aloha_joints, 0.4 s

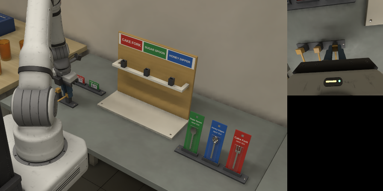R joints -31 38 122 -20 14 56, 466 227 53, 14 -1 -99, -9 -100 0, 17. Torso joints 526. Camera -557 -663 933, 74 38 -55, 48 -87 5
[-0.550, 0.663, 2.129, -0.355, 0.247, 0.981, 0.16, 0.526]

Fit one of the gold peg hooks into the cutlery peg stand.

[-0.550, 0.618, 2.133, -0.308, 0.286, 0.932, 0.00, 0.526]
